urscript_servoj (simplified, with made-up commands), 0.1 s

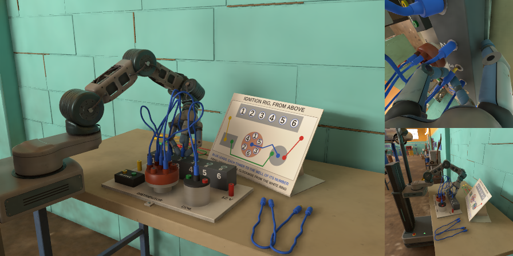R joints 0 7 54 77 84 66 -32, 477 -211 96, -61 -34 -71, 60 -79 -13, 9, tips 0 -13 156, 98 0 155, 0 15 156, -98 0 155. Torso joints 575. Base. Camera -415 -1077 529, 71 65 -27, 67 -74 -2
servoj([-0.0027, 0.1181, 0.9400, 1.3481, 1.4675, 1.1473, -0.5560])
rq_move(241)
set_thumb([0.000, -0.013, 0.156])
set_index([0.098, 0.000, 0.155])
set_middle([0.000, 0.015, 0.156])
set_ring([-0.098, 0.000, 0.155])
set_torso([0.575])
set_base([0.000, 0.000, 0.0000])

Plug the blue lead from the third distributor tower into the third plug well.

servoj([-0.0056, 0.1194, 0.9410, 1.3489, 1.4631, 1.1464, -0.5504])
rq_move(255)
set_thumb([0.000, 0.004, 0.146])
set_index([0.097, 0.000, 0.156])
set_middle([0.000, -0.012, 0.139])
set_ring([-0.097, 0.000, 0.156])
set_base([0.000, 0.000, -0.0002])
